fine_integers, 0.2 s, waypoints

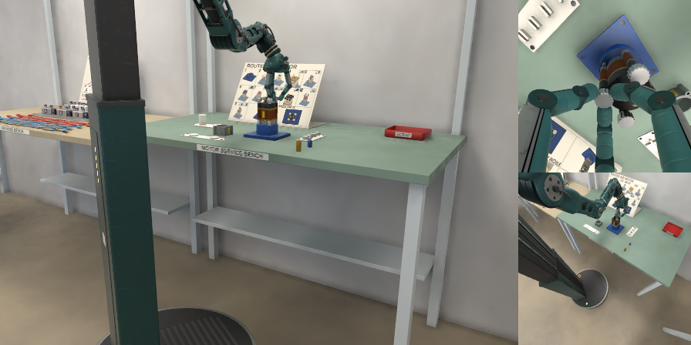R 515 292 1001, 0 0 -100, -79 61 0, 17, tips 0 -17 151, 14 8 152, -14 8 151. Base. Camera -300 -1184 1166, 43 86 -26, 89 -45 0
51534,29161,100069,13910,-28125,-27,1691,0,-1741,15138,1401,809,15169,-1445,834,15102,0,0,0

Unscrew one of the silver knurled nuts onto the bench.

51570,29030,100066,20862,-23481,-40,126,0,-887,14734,248,157,14518,-446,285,14551,1,0,-4
